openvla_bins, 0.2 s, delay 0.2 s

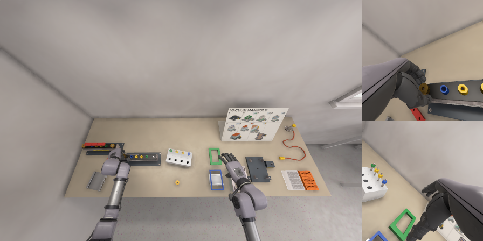R 255 269 717, -9 15 98, -25 -96 12, 96, tips 15 -12 123, 26 105 124, 5 106 125, -16 106 122, -40 102 103. L -400 249 842, 2 47 88, 49 76 -42, 35, tips 15 -22 125, 23 -72 126, 5 -72 125, -11 -40 66, -27 -37 59. Base. Head 0 62. Camera 968, 0 -47 -88

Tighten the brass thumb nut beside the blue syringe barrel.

128 128 128 128 128 128 255 128 128 128 128 128 128 128 128 128 128 128 128 128 128 128 127 128 128 128 88 52 65 128 124 128 127 132 128 128 132 129 128 128 128 128 128 128 128 128 128 128 128
